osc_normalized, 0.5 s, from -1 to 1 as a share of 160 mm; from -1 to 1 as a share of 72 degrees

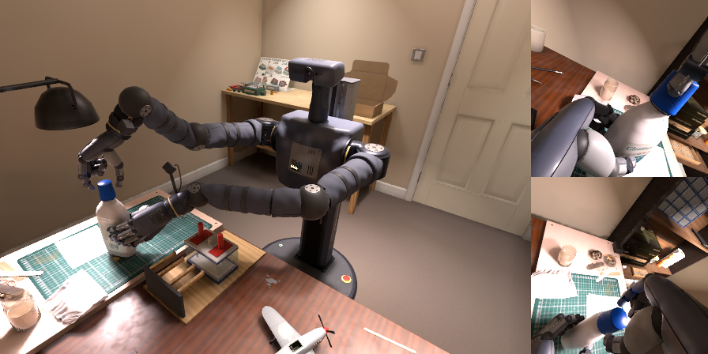R 727 -229 228, -1 -1 -100, 83 -56 -1, 28, tips 15 17 124, 15 77 125, 6 44 74, -10 40 66, -21 39 60. L 720 -217 105, 36 -83 -42, -92 -39 0, 40, tips 16 -18 125, 21 -73 126, 4 -73 126, -13 -72 121, -28 -68 109. Base. Camera 995 459 593, -72 -52 -47, -60 80 4

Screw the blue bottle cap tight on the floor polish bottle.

[-0.001, -0.002, -0.008, 0.005, -0.007, 0.613, 0.40, 0.000, 0.000, 0.000, 0.000, 0.000, 0.000, 0.000, 0.000, 0.000, 0.000, 0.000, 0.000, 0.000, 0.000, 0.000, 0.000, 0.000, 0.000, 0.000, 0.000, 0.000, 0.48, 0.000, 0.000, 0.000, 0.000, 0.000, 0.000, 0.000, 0.000, 0.000, 0.000, 0.000, 0.000, 0.000, 0.000, 0.000, 0.000, 0.000, 0.000]
